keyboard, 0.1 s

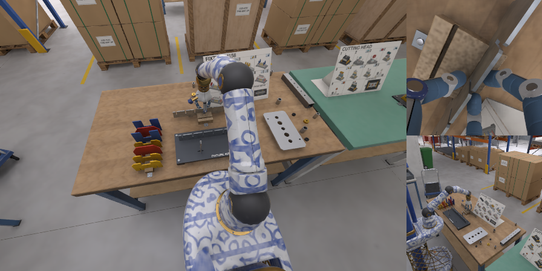R 3 659 626, 1 100 -1, -16 1 99, 23, tips 0 -19 147, 17 10 146, -17 10 146. Base. Camera 712, 0 83 55, 100 0 0

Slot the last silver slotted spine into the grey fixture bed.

> x6 thumb 0 2 0 index -2 -1 0 middle 2 -1 0
